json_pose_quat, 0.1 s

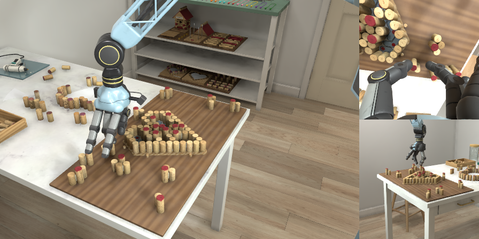R 805 -193 113, 0 4 -100, 23 97 4, 29, tips 0 -27 176, 30 124 157, 0 25 178, -30 116 164. Camera 534 640 722, 7 -84 -54, -99 -10 2
{"arm": {"position": [0.805, -0.193, 0.113], "rotation": [0.000, 0.114, 0.993, 0.019], "gripper": 0.029, "thumb": [0.000, -0.027, 0.176], "index": [0.030, 0.124, 0.157], "middle": [0.000, 0.025, 0.178], "ring": [-0.030, 0.116, 0.164]}}

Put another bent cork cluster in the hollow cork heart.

{"arm": {"position": [0.840, -0.144, 0.113], "rotation": [0.004, 0.166, 0.986, 0.016], "gripper": 0.030, "middle": [0.000, 0.026, 0.178], "ring": [-0.030, 0.121, 0.160]}}
